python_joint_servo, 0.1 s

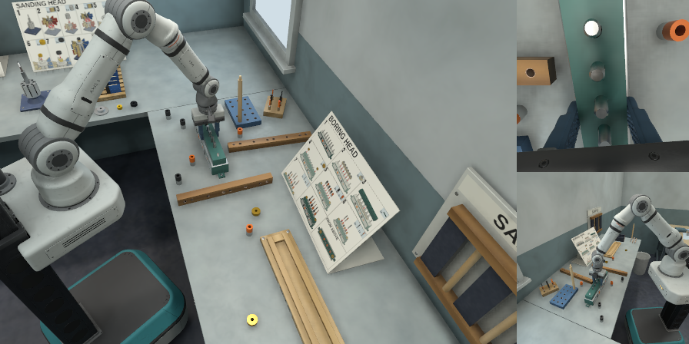R joints 1 43 107 0 30 -64, 577 -13 63, -1 0 -100, -89 45 0, 48. Torso joints 552. Base. Camera -95 -858 1019, 51 45 -73, 69 -72 4
arm.servo_j([0.025, 0.753, 1.867, -0.002, 0.526, -1.126])
arm.gripper.move(0.048)
torso.move(0.552)
base.move(0.000, 0.000, 0.000)

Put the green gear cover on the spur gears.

arm.servo_j([0.026, 0.752, 1.866, 0.003, 0.528, -1.126])
arm.gripper.move(0.061)
